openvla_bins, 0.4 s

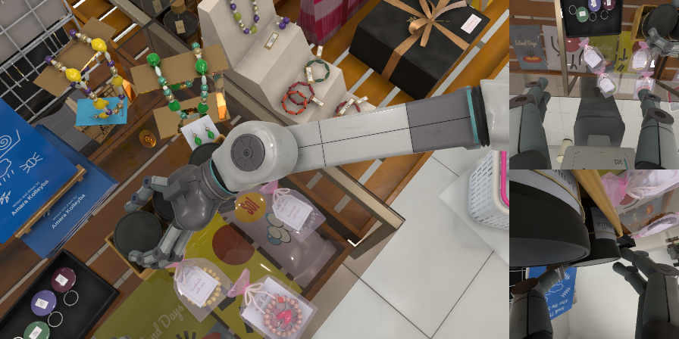R -172 93 664, -77 49 42, 31 85 -43, 67, tips 0 -44 145, 12 45 146, -12 36 147. L -189 236 444, -1 35 94, 67 -69 27, 126, tips 0 75 145, 12 -74 147, -12 -74 147. Camera 742, 1 -35 -94

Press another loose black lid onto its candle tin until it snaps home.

128 128 128 128 128 128 143 128 122 128 128 137 129 128 130 128 128 128 128 128 128 128 255 128 128 128 128 128 128 128 128 128
